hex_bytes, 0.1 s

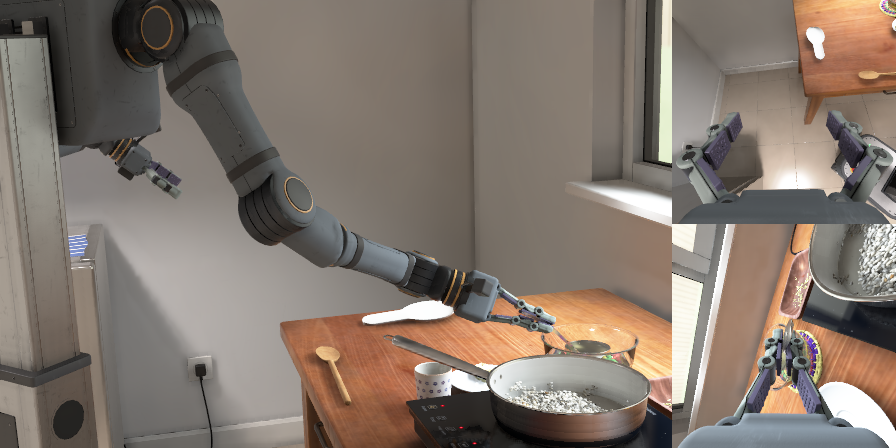R 327 478 1457, 92 38 -10, -39 84 -38, 2. L -374 314 2046, 74 65 19, 17 9 -98, 106. Camera 632, -1 20 98, 100 5 0

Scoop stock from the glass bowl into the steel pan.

8057CB7FA7CC8077C2FEE800800800800800800000
